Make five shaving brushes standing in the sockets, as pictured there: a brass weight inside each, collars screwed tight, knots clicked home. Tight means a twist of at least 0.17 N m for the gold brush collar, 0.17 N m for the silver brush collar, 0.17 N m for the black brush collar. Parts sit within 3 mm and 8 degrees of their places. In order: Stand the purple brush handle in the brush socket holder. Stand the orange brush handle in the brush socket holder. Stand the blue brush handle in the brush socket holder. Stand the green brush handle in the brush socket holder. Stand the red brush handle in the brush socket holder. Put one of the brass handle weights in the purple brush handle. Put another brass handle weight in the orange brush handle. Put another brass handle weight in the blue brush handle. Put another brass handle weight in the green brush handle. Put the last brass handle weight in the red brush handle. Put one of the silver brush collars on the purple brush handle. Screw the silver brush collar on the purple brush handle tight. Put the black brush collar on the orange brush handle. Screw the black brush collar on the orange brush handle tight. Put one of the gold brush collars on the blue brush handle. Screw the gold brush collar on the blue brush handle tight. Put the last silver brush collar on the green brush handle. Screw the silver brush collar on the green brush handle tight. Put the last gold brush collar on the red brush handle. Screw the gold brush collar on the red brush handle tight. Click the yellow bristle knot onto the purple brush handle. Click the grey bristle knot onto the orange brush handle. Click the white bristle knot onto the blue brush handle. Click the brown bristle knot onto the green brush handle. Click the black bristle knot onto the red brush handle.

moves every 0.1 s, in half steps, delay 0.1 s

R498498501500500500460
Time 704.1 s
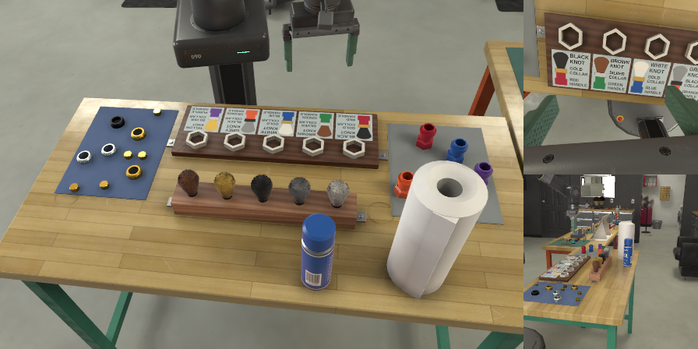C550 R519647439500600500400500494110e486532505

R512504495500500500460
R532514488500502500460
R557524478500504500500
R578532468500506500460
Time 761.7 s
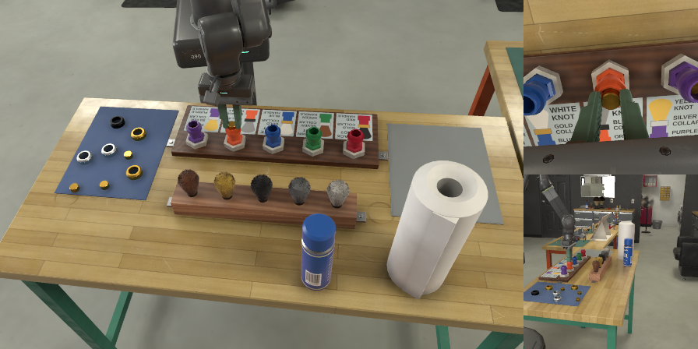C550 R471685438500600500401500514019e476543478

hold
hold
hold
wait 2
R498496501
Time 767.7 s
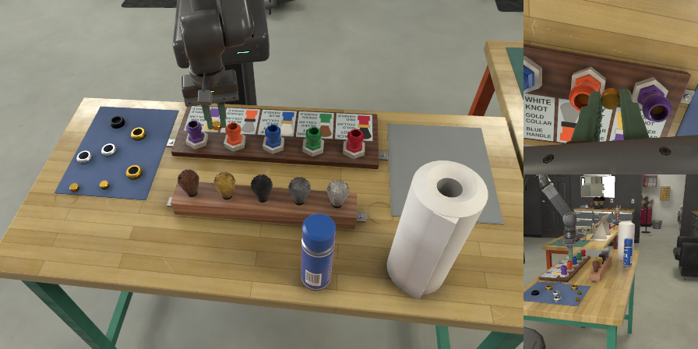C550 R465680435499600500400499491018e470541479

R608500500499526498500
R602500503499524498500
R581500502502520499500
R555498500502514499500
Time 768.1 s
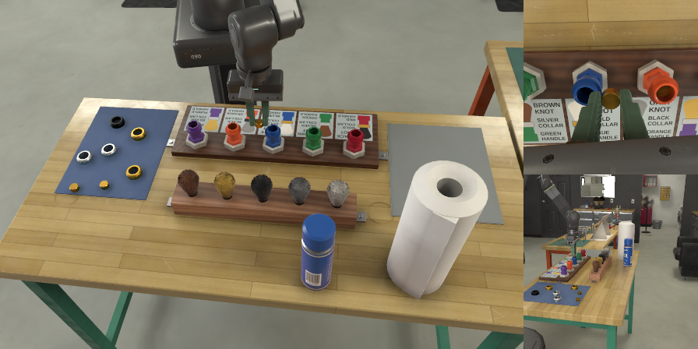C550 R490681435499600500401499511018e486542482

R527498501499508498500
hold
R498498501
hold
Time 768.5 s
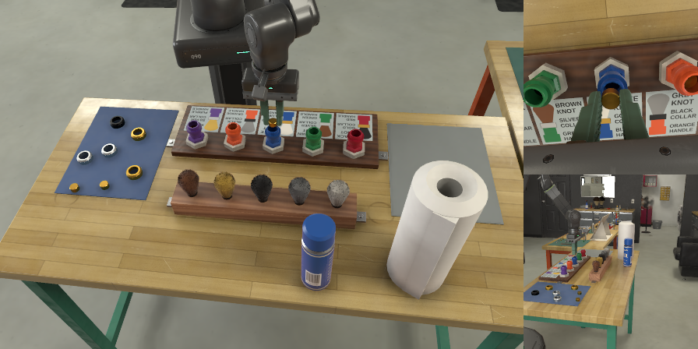C550 R494680435500600500401500514018e487542483

hold
R498500501
hold
R496500501
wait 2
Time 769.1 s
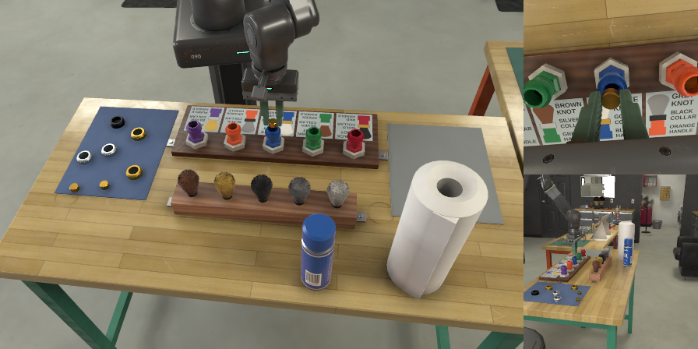C550 R493681435500600500401500514018e487543482

hold
R500508503
R500518506
R498518504
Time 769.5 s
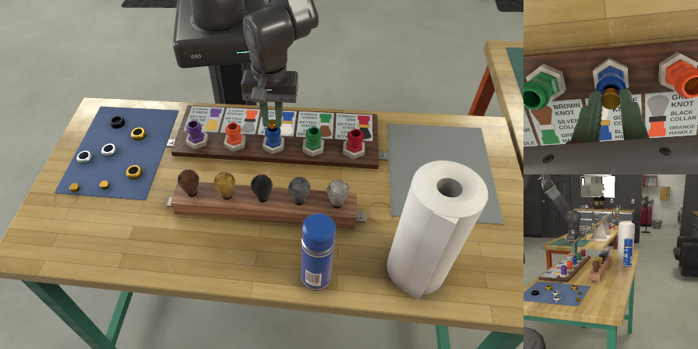C550 R494683435500600500401500514018e488544481

R500512503
R498506501
R498502501
hold
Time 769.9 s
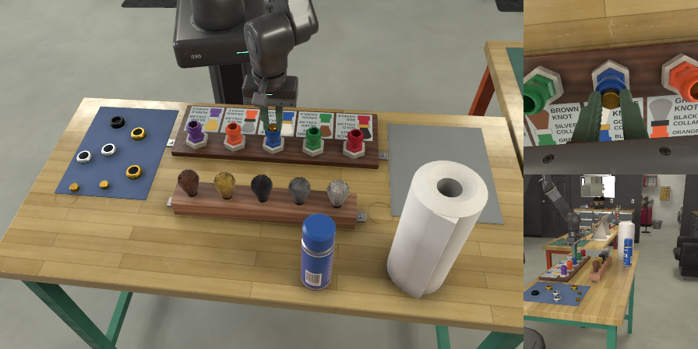C550 R493685435500600500401500514018e489545480

hold
hold
hold
R500498503
R500496503
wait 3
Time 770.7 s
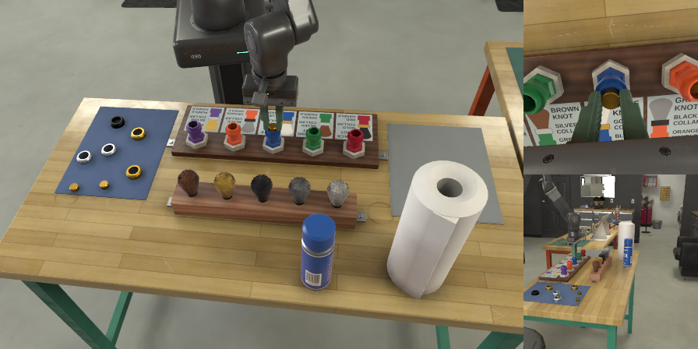C550 R494685435500600500401500514018e489545480

R498500501500500500515
hold
hold
hold
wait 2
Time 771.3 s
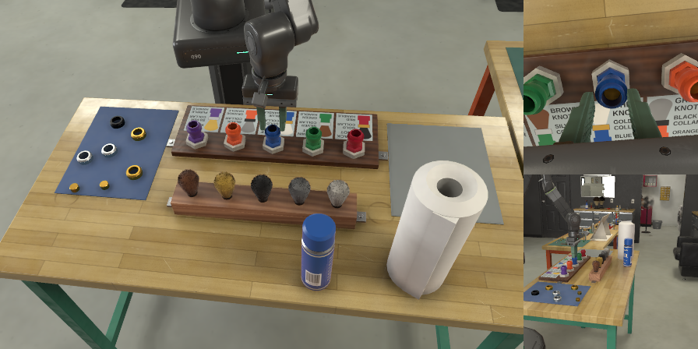C550 R494685435500600500401500514033e489545480

R494488502
R486470499
R465468496
R438480489
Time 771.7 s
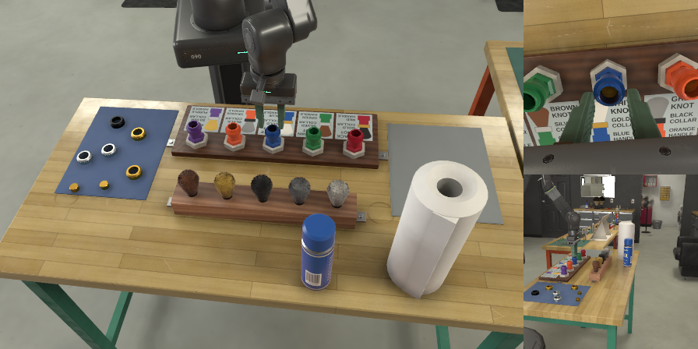C550 R491681435500600500401500514033e485542482

R416498482
R403510478
R395516479
R394516477
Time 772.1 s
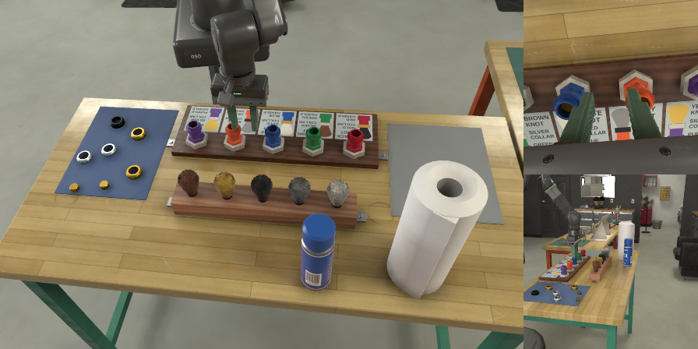C550 R472681430500600500401500514033e474543477

R394516477
R395516479
R397516477
R397516477
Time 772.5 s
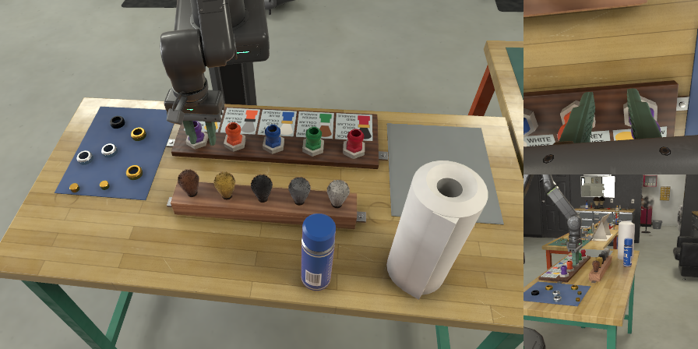C550 R449685425501600500401501514033e461547469

R395516479
R395516479
R397516477
R397516477
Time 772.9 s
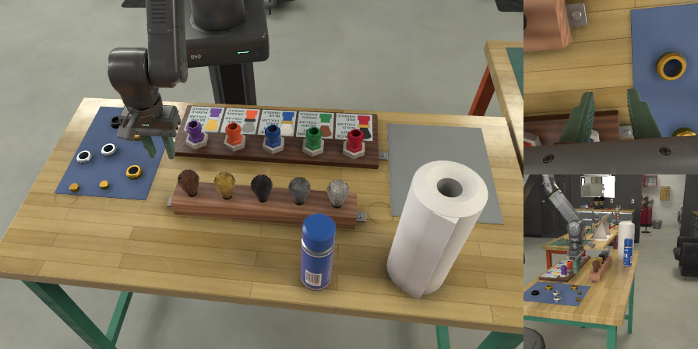C550 R426689419501600500401501514033e446553464

R397516477
R400516477
R414514481
R434510487
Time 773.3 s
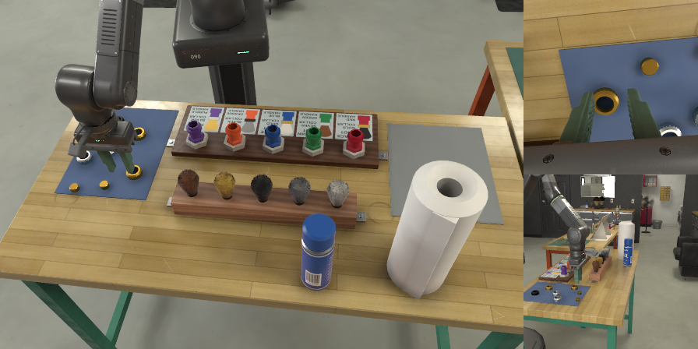C550 R403693414501600500401501514033e433561460

R461504491
R486500499
R498498501
hold
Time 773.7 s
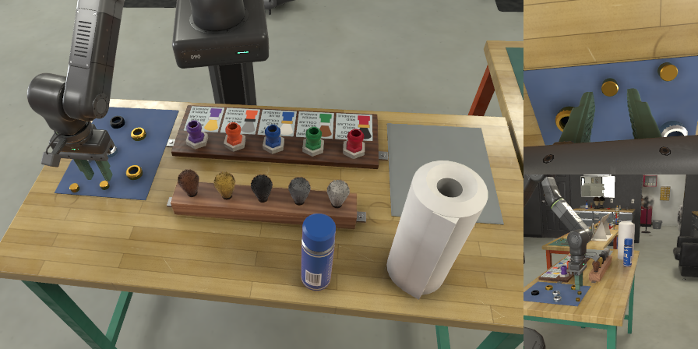C550 R396694412500600500401500514033e430563459

hold
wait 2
R506498500
hold
hold
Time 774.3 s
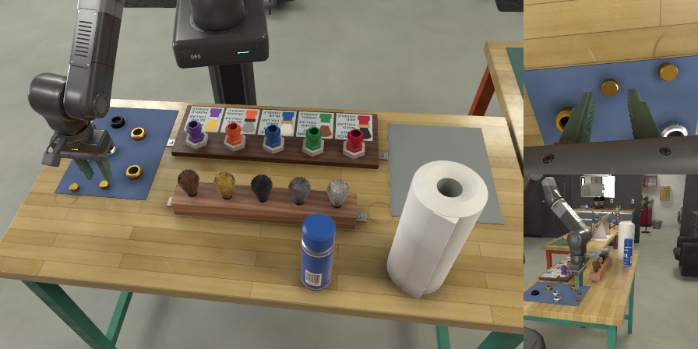C550 R397694412500600500401500514033e430563459

hold
R501514502
R501530502
R501532502
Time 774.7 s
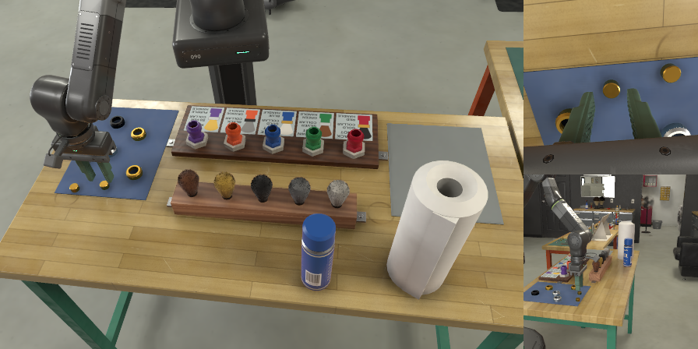C550 R397698412500600500401500514033e430565457

R501522502500500500481
R501510502
R501504502
hold
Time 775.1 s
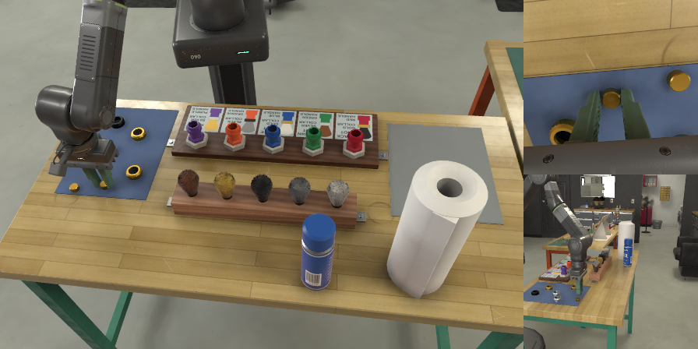C550 R396701412500600500401500514019e429567456

hold
hold
R501500502500500500495
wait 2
R508480504
R521460506
R547454510
R574462513
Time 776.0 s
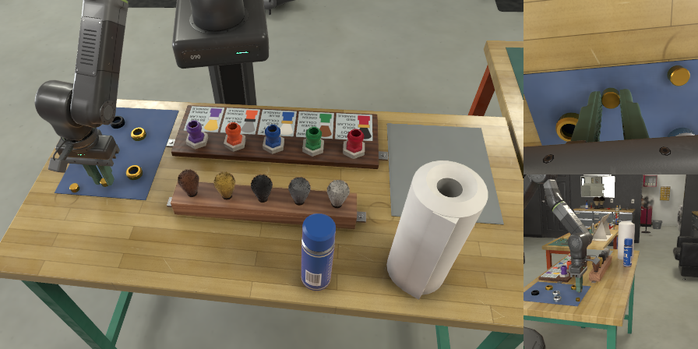C550 R398697412500600500401500514018e431564458

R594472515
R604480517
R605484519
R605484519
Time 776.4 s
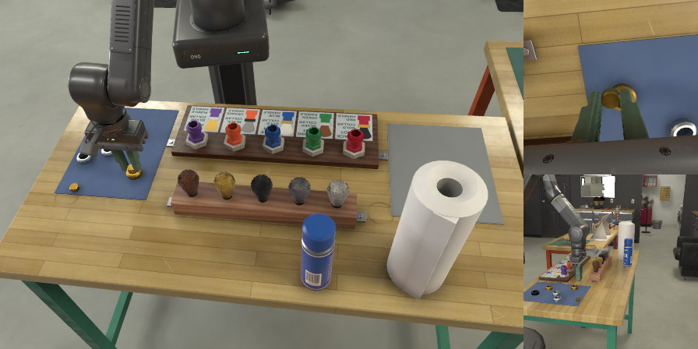C550 R420690416500600500401500514018e447554463

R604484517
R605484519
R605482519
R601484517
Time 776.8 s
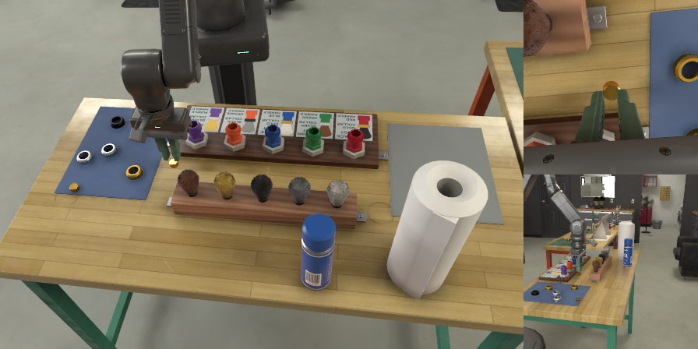C550 R441687419500600500401500514013e458550466

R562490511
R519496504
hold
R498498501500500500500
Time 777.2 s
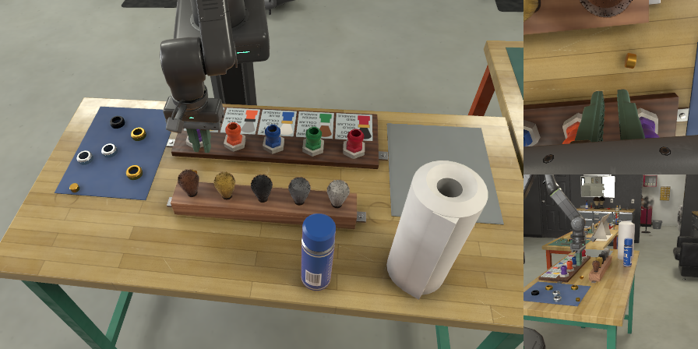C550 R455685421500600500401500514013e466548469

R500498503500500500524
R498500501499506498500
R496502501498512494500
R493504501497520490500
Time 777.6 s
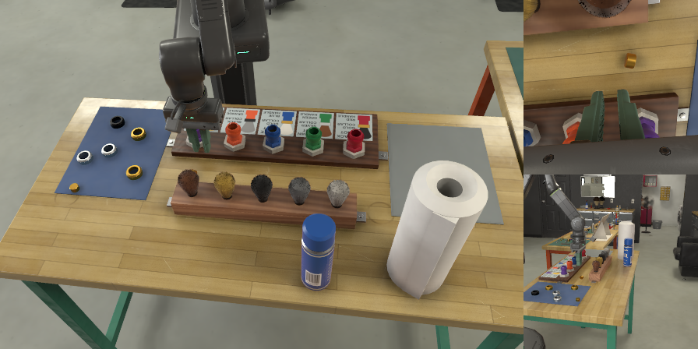C550 R454685421500600500401500516013e466548469

R490504501497528487500
R490504501497532487500
R490504501498534486500
R491506502498534486500
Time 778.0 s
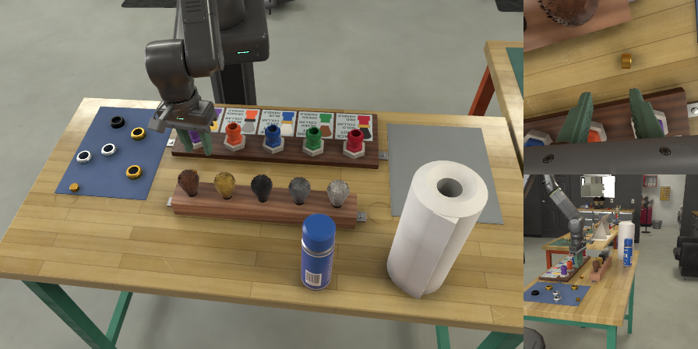C550 R452687421510599496408511538037e460548468

R490506501500532484500
R490504501500532484500
R490504501500532484500
R491504502501532483500
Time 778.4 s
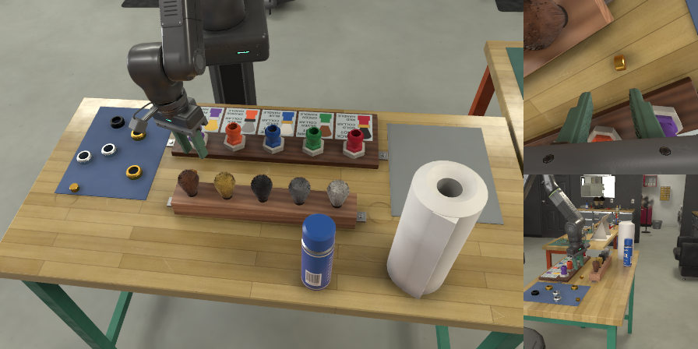C550 R450688421520598492423521560037e455549467

R490504501503532482500
R490504501504532483500
R490504501504530483500
R491504502506530482500
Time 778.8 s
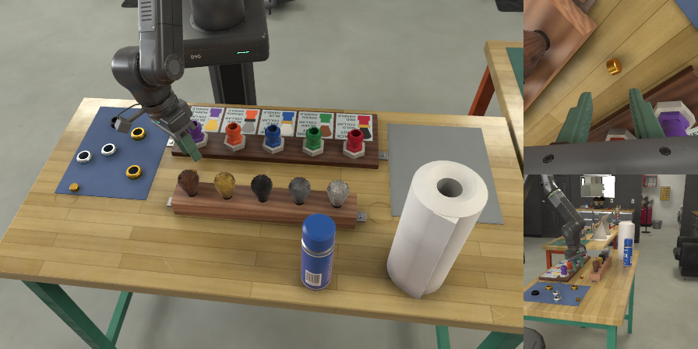C550 R448689421530595488443528577037e448551466

R491504502506530482500
R490504501506530482500
R490504501507530481500
R490502501509530479500
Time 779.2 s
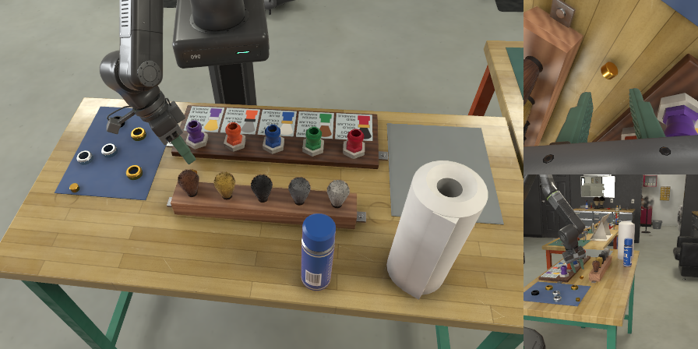C550 R446690421540590485467530589037e442553465

R490502501510530481500
R490504501510528481500
R491504502510528481500
R490502501512528480500
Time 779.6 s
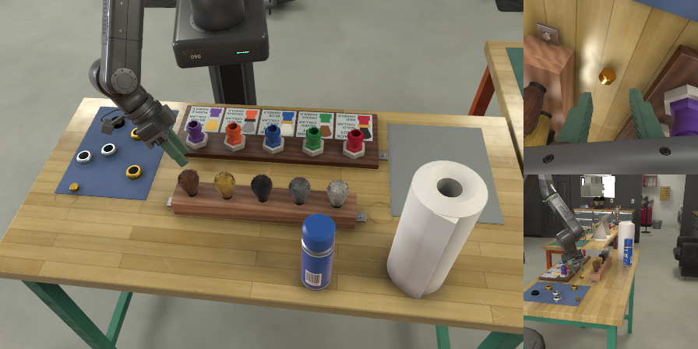C550 R443691420549585481492526596037e435556464

R491502502512526480500
R491504502512526480500
R490504501513526478500
R490504501514526480500
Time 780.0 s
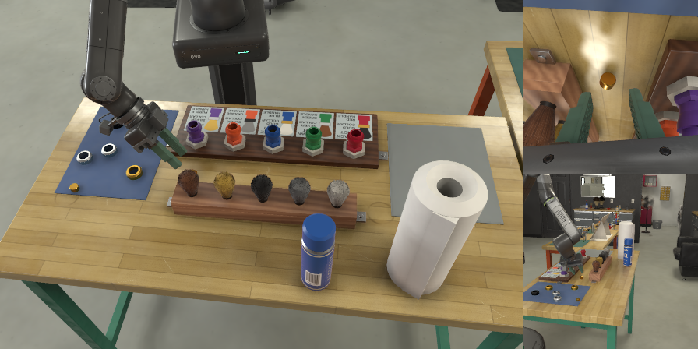C550 R441692420558578478516516598037e428560462

R490502501514524480500
R493500501511520482500
R496500501510514487500
R498500501505508493500
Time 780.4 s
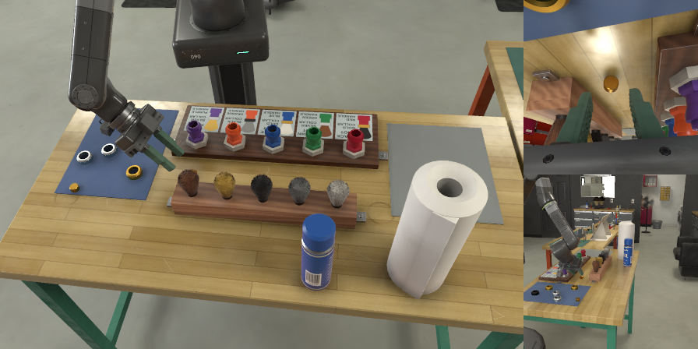C550 R439693420565572475533502594037e423563461

hold
R503498503500500500500
R503498503
hold
R507506502500504500500
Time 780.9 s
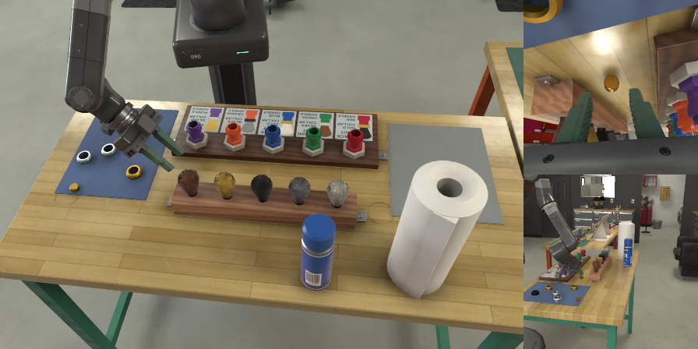C550 R439693420566571475535500594037e423564461

R516514500500512500500
R524522498500512500500
R530528493500508500500
R526526491
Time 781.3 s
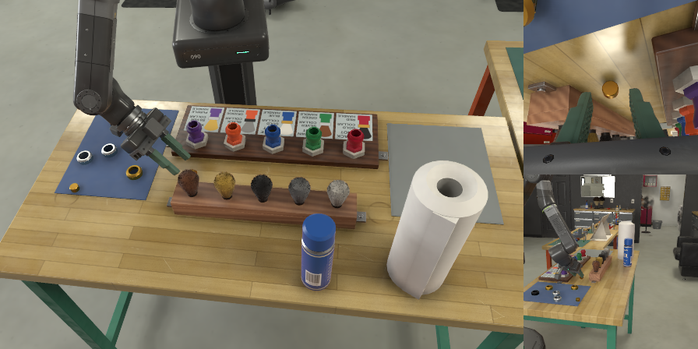C550 R443698419564571471542500591037e424566459

R520520493498502501475
R512512495
R507504499
hold
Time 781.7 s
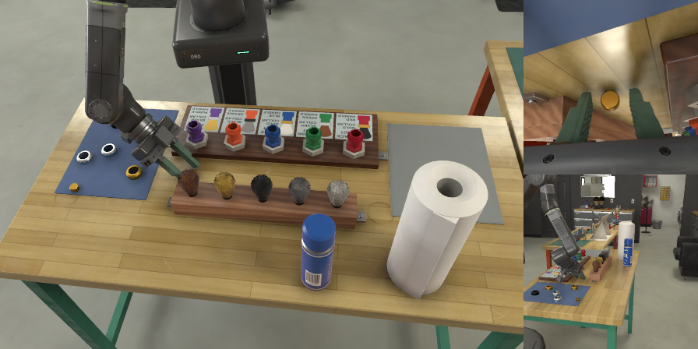C550 R446701418563571470543500590031e425569456

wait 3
R501498502500500500493
R501498502500500500504
hold
hold
R500486500501500502500
R497474497507500505500
